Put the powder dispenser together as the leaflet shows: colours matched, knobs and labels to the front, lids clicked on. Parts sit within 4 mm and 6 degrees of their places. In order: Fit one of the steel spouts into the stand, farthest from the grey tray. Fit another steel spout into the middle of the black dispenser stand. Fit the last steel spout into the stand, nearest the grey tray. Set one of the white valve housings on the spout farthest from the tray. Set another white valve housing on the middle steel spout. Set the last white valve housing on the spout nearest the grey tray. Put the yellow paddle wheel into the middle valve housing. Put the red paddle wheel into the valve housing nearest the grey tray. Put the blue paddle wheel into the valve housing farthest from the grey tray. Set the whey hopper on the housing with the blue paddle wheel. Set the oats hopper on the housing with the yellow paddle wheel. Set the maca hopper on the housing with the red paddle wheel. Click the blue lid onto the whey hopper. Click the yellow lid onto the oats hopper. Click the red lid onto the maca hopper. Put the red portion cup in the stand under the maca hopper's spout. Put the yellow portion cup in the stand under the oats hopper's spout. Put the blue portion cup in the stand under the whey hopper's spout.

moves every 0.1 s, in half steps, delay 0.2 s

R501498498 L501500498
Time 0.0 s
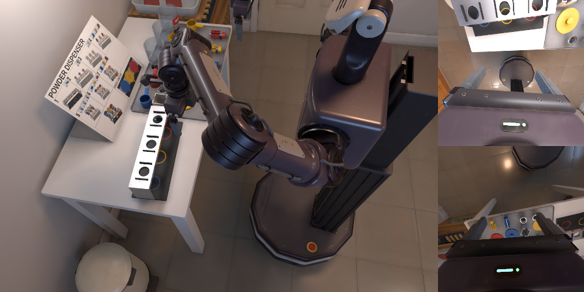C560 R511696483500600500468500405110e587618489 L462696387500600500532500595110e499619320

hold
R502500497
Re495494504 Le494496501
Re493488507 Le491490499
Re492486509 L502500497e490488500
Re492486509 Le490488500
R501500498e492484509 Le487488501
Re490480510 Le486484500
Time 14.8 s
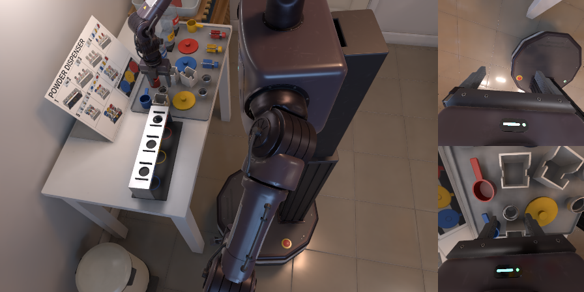C560 R425748467500600500599500485063e475632497 L502808311500600500499500600110e495676272

L523594499e521566575
L520578499e522556571
L517562497e527544563
L511542495
L507524497
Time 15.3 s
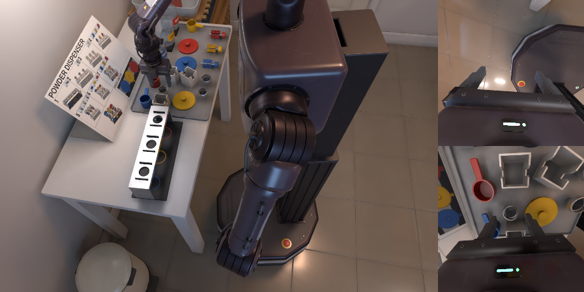C560 R425748467500600500599500485063e475632497 L508834312500600500499500600110e502693291

L503510499
hold
hold
hold
L501500498
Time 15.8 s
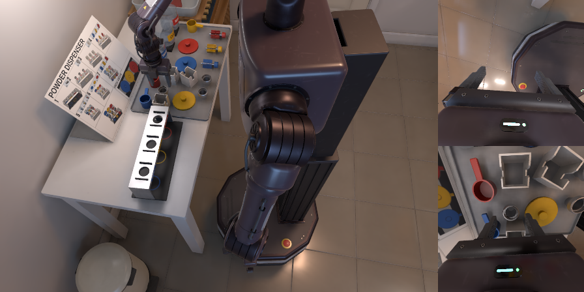C560 R425748467500600500599500485063e475632497 L509839311500600500499500600110e504695295

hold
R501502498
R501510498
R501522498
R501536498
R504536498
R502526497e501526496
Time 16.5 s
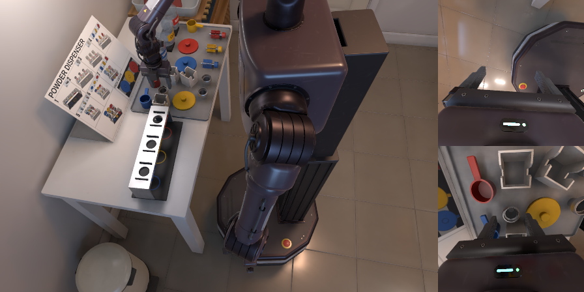C560 R425753467500600500599500485063e473635495 L509839311500600500499500600110e504695295

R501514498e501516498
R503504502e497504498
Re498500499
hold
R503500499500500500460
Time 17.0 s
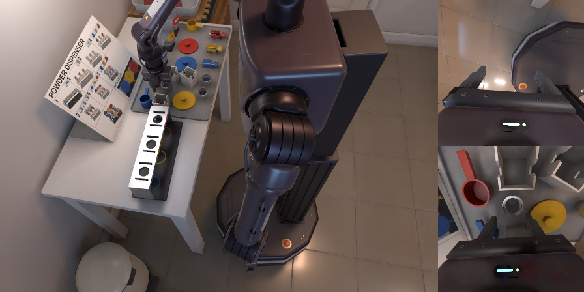C560 R425757467500600500599500485063e473638495 L509839311500600500499500600110e503695295

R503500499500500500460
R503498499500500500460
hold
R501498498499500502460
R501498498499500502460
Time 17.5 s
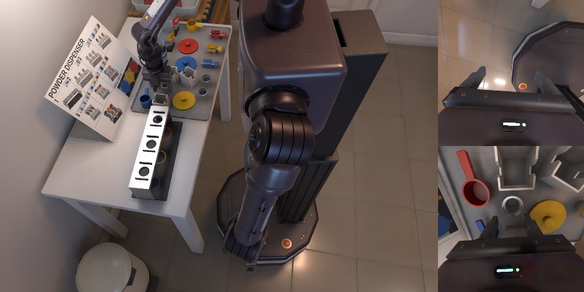C560 R425757467500600500599500485043e473638495 L509839311500600500499500600110e503695295

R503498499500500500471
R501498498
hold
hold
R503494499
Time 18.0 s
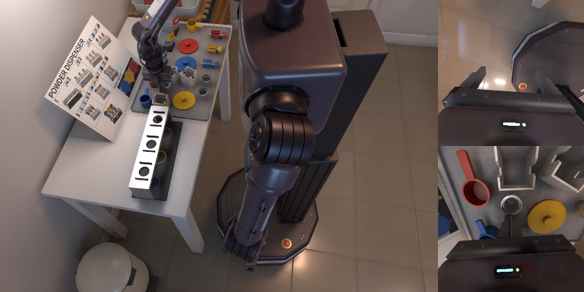C560 R425757466500600500599500485000e473638495 L509839311500600500499500600110e503695295

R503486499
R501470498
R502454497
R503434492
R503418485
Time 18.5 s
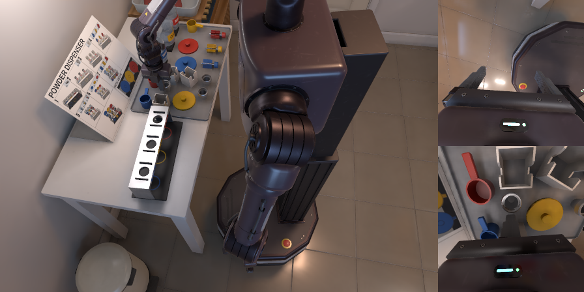C560 R425751466500600500599500485000e475635497 L509839311500600500499500600110e503695295

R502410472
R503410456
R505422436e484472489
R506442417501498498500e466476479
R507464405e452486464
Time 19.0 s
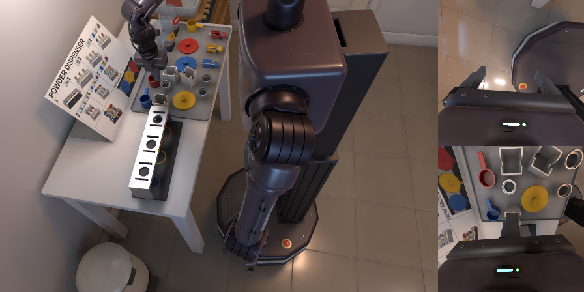C560 R425728456500600500599500485000e477627499 L509839311500600500499500600110e504695295

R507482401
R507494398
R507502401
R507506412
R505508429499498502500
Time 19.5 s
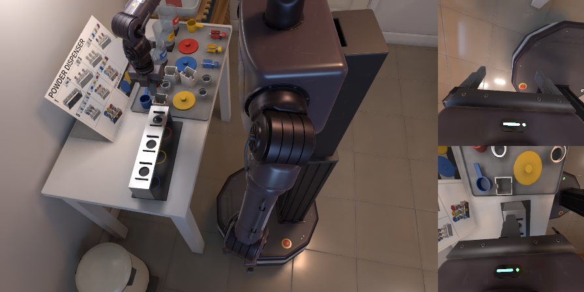C560 R427723429500600501599500486000e463627486 L509839311500600500499500600110e504695296

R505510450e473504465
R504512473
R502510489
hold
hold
